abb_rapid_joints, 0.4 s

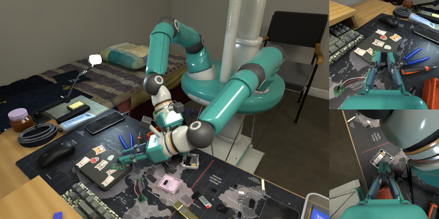R joints -17 64 66 34 32 99, 651 131 30, 25 68 -69, 93 -36 -1, 0. L joints 1 78 32 51 49 86, 783 16 41, 47 -77 -43, -86 -51 0, 17. Torso joints 407. Camera 1074 398 503, -66 -53 -54, -61 79 -2
T_ROB_R: MoveAbsJ [-17.4,64.1,66.0,34.5,32.5,99.1], vmax, fine, tool0;
T_ROB_R: g_MoveTo 0.0;
T_ROB_L: MoveAbsJ [0.9,77.9,32.3,51.3,48.8,86.0], vmax, fine, tool0;
T_ROB_L: g_MoveTo 16.8;
Set_torso [407.4];

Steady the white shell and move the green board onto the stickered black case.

T_ROB_R: MoveAbsJ [-17.3,64.8,65.5,34.0,32.4,99.4], vmax, fine, tool0;
T_ROB_L: MoveAbsJ [0.9,78.5,31.4,51.0,49.0,86.4], vmax, fine, tool0;
T_ROB_L: g_MoveTo 28.1;
